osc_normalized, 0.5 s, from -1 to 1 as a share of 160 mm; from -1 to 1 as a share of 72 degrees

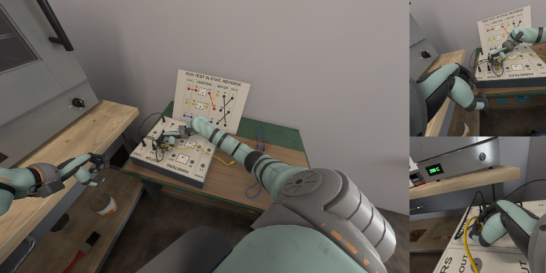R 516 -130 106, -36 77 -53, 90 44 1, 0, tips 16 31 89, 16 45 91, 6 37 55. L 430 47 225, -20 -43 -88, -91 42 0, 11, tips 14 -22 90, 14 -57 92, 6 -36 62. Base. Head -36 41. Camera 142 -49 612, 50 -44 -75, -57 -81 9

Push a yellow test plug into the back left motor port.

[-0.007, -0.009, -0.041, -0.001, 0.008, -0.001, 0.69, -0.003, -0.064, 0.017, -0.013, 0.085, 0.011, -0.003, -0.006, 0.054, 0.001, -0.001, 0.000, 0.000, 0.000, 0.000, 0.72, 0.000, 0.000, 0.000, 0.000, 0.000, 0.000, 0.000, 0.000, 0.000, 0.000, 0.000, 0.000, 0.000, 0.000]
